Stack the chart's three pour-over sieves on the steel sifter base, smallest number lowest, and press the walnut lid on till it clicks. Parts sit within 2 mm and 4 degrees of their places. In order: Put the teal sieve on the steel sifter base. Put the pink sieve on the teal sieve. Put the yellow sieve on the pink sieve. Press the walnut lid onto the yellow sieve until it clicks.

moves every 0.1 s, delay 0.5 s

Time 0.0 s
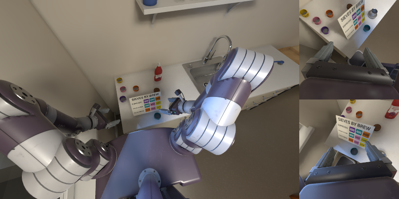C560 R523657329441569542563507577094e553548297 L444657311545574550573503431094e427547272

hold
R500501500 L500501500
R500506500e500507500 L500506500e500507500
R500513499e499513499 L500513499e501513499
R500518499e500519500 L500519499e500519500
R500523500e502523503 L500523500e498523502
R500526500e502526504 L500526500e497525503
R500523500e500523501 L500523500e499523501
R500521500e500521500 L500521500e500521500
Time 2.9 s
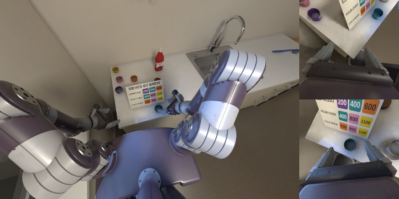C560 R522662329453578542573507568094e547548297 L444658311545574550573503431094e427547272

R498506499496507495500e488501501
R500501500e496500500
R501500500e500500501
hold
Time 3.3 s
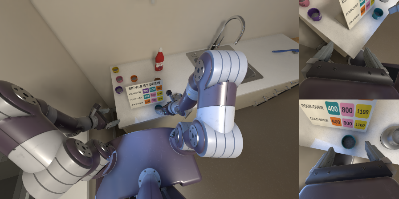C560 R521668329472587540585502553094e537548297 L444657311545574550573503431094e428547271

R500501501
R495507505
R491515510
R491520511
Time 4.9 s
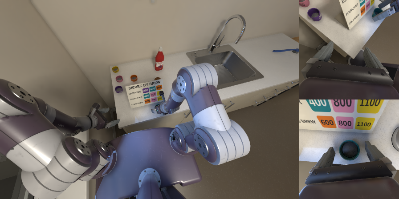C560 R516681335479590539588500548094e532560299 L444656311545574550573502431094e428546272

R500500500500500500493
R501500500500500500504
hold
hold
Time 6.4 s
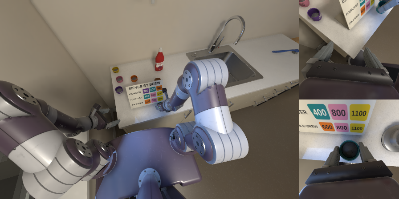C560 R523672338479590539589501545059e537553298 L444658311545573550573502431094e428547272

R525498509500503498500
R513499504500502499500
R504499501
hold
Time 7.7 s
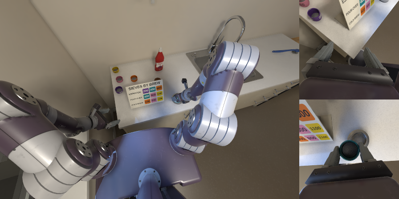C560 R548667349485590541594500535059e551548306 L444657311545574550573503431094e428547271

R501507500
R500505499
R499505499
R500505500
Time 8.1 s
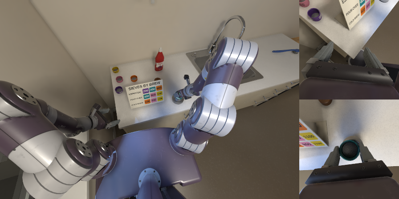C560 R554668357484590541594500535059e554550312 L444658310545574550573503431094e428547271

R500504499
L500500500
hold
hold
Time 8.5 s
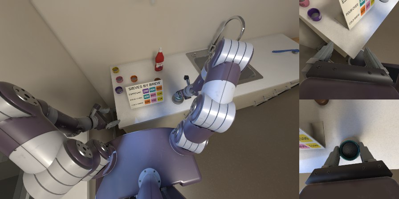C560 R554672358485590541594500535059e555553314 L444658311545574550573503431094e428548271

R500500500500500500535
hold
hold
hold
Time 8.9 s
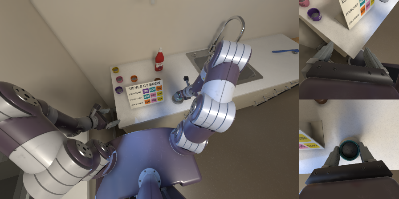C560 R554673358485590541594500535059e555554315 L444658310545574550573503431094e428548271

hold
hold
hold
hold
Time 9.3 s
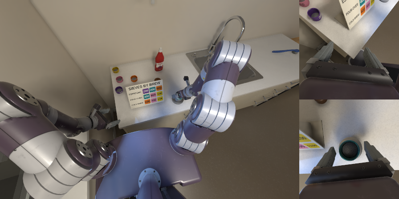C560 R554673358485590541594500535094e555554315 L444658310545574550573503431094e428548271

R499499499
hold
R500499499
hold
R500499499
R500497499
R499487499
R496475500
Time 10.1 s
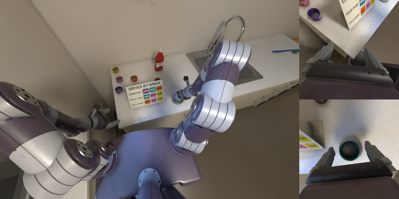C560 R554673358485590541594500535094e555554315 L444658311545574550573503431094e428548271

R484466502501498500500
R472462505501495501500
R464463508500494501500
R461465509500494501500
R460465509501493501500e480486478
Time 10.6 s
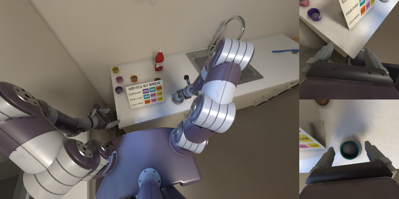C560 R553667358485590541594500535094e554549312 L444658310545574550573503431094e427548271

R460466509501493502500e483491476 Le499500501
R458467509501493502500
R457469511501493501500
R455475513501493501500
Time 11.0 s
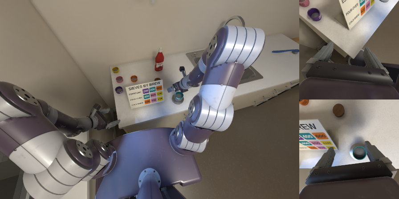C560 R539651362481589541591500542094e544538305 L444658311545574550573503431094e428548271

R452481515501493502500
R450490516501492502500
R449498517501492502500
R450507518501492502500
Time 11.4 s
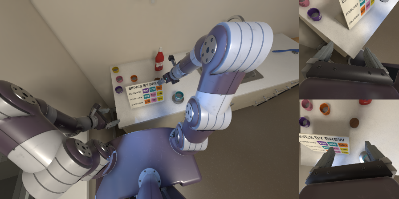C560 R521636367477589540586500551094e538533297 L444657311545574550573503431094e428547272

R453514518501492502500
R455520518501493502500
R456524517502494502500
R457526517502494502500
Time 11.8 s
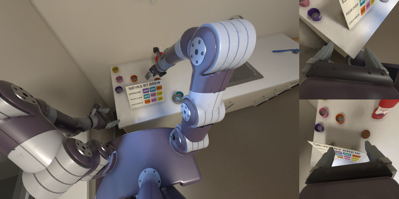C560 R500632374471588538580500560094e531535301 L444657311545574550573503431094e428547271

R458526517501493502500
R459526517501493502500
R459526517502494502500
R458526517502494502500
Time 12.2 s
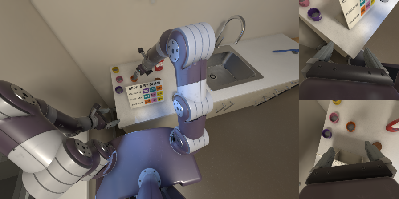C560 R480642382466587536573500568094e521544314 L444657310545574550573503431094e428547271

R458526517502494502500
R458526517502494501500
R461525516502494501500
R469520513502495502500
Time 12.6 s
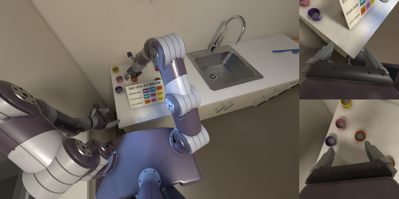C560 R462654390462586533566501575094e510557325 L444657310545574550573503431094e428547271

R478514509501497502500
R489506504
hold
hold
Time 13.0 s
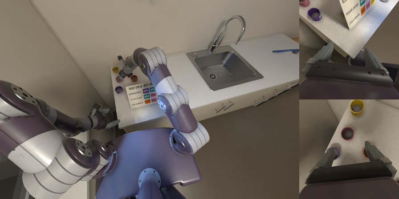C560 R445666397458586530559500581094e500575332 L444657310545574550573503431094e428547271

hold
R501500500
hold
R500504502
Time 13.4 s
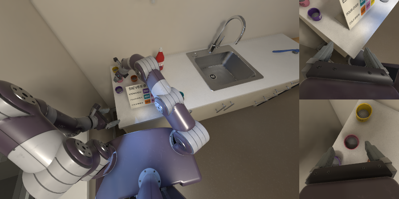C560 R439670400456585530557500582094e497582334 L444657310545574550573502431094e428547271

R499511507
R496518510
R492520511
R492519508
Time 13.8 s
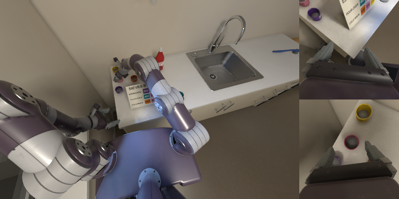C560 R439671400456585530557500582094e497583334 L444657310545574550573502431094e428547271

R493515505
R496508502
hold
R500499500
